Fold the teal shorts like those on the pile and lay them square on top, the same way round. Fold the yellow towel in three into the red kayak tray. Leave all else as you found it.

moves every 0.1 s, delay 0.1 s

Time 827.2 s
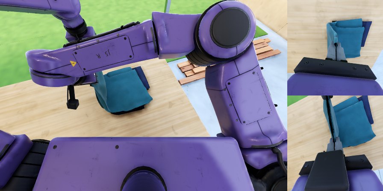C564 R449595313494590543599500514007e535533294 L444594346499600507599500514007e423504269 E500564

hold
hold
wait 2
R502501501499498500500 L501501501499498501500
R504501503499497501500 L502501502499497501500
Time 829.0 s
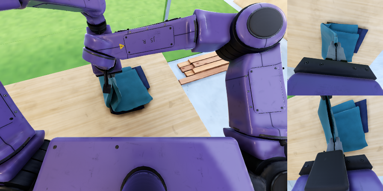C564 R466600325482592535596508528007e558539303 L456601356492600499595508529007e437511283 E500564

R534521517497497507500 L530522515497497507500
R534522517497497507500 L530523515497497507500
R532522515497497507500 L528522514497497507500
R529520513497497507500 L525520512497497507500
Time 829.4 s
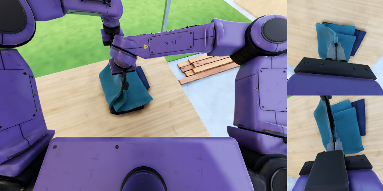C564 R477607330474591531594516531007e572545305 L465607361484599495594516531007e447518290 E500564

R522516510497497507500 L520516509497497507500
R516511507497497507500 L515512506498497507500
R509506504
L503503502
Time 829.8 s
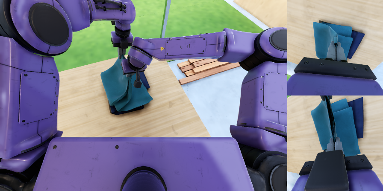C564 R484612333466590528591524534007e583551304 L472613364477597491591525534007e455527296 E500564

R501501500499500501500
hold
hold
hold
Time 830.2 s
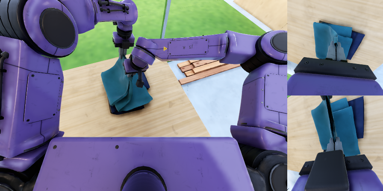C564 R485612333465590526591526534007e586553304 L472613364476597491590526534007e457528297 E500564

hold
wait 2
L500499500499500500500
hold
L501500500
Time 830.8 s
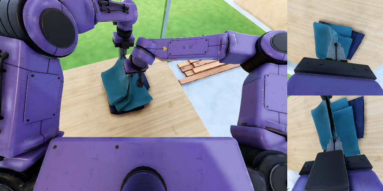C564 R484612333465590526591526534007e586553304 L472613364476597491590526534007e457529297 E500564

hold
hold
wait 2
R498499500 L498499500 B500500499
R498499500500499500500 L497499500500499500500 B500500496
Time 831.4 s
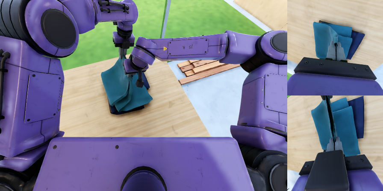C564 R484612333465590526591526534007e586553304 L473613364476597491590526534007e457529297 E500564

R496499500 L495499500 B499500492
R496500500 L495500499 B499500489
R495500500500498501500 L493500499500498501500 B499500486
R493500500 L490500499 B499500483
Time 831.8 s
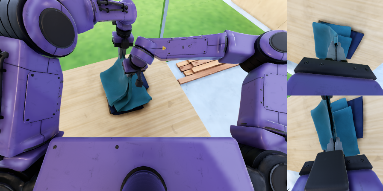C564 R484612333465590526590525534007e585553304 L471613364476597490590526535007e456529297 E500564

R490500500500497500500 L487500499500497501500 B498500480
R487500500500496500500 L483499498500497500500 B498500479
R483499499500496500500 L480499496500496500500 B498500478
R481499498500495500500 L476499495500495500500 B498500477
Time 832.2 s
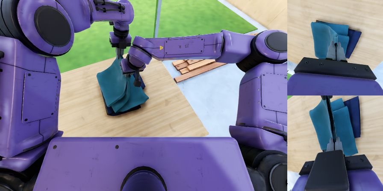C564 R481612333464590525589526537007e582553305 L468613364476596490589526537007e455528297 E500564

R479499498500495500500 L474500495500495500500 B498500475
R479500497500494500500 L473500495500494500500 B498500475
R478500497500494501500 L472499494500494500500 B498500476
R478500496500494501500 L472500493500494500500 B498500477
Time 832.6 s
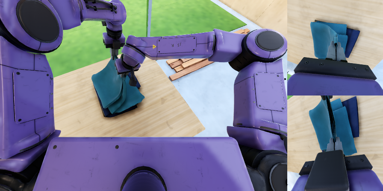C564 R475612333463590523587525542007e577553306 L460613363476597489587526542007e451525296 E500564

R477499495501494501500 L471499492500494500500e490491495 B498500478
R478499495500495500500 L472500492500494500500 B498500479
R479499495500495500500 L473500491500494500500 B498500482
R480500494500495500500 L475500491500495500500 B499500484
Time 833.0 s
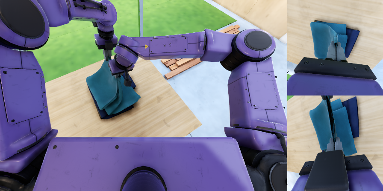C564 R467612332461590520584526548007e570554307 L450613361478597487584526548007e447522294 E500564

R481500495500495500500 L476499492500495501500 B499500487
R483500495500496501500 L479499493499496501500 B499500490
R486500495500496501500 L482499493499496501500 B499500494
R489500495e491505501 L485499493
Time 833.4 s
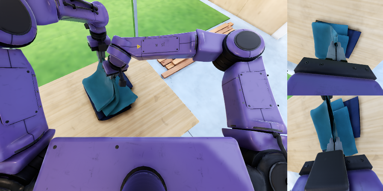C564 R461612330460590518581526552007e565555308 L443613358478597486581526552007e443520293 E500564

R490500496500497500500e491505501 L488500494500498500500
R492500497 L491500496500498500500
L494500497
R497499499 L496500498
